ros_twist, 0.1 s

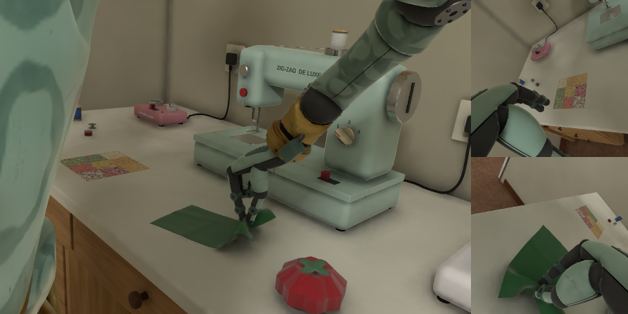R 412 -226 45, -7 -4 -100, 54 84 -7, 0, tips 13 32 105, 15 43 105, 5 37 53. L 449 92 224, 0 0 -100, -100 0 0, 81, tips 13 10 103, 18 -89 104, 3 -89 105. Camera -166 -203 319, 95 0 -31, 3 -100 8

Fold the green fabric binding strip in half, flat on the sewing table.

right_twist: {linear: {x: 0.063, y: 0.093, z: 0.063}, angular: {x: -0.25, y: 0.10, z: 0.03}}
right_gripper: {position: 0.000}
right_thumb: {thumb_x: 0.000, thumb_y: 0.000, thumb_z: 0.000}
right_index: {index_x: 0.000, index_y: 0.000, index_z: 0.000}
right_middle: {middle_x: 0.000, middle_y: 0.000, middle_z: 0.000}
left_twist: {linear: {x: 0.000, y: 0.000, z: 0.000}, angular: {x: 0.00, y: 0.00, z: 0.00}}
left_gripper: {position: 0.081}
left_thumb: {thumb_x: 0.000, thumb_y: 0.000, thumb_z: 0.000}
left_index: {index_x: 0.000, index_y: 0.000, index_z: 0.000}
left_middle: {middle_x: 0.000, middle_y: 0.000, middle_z: 0.000}
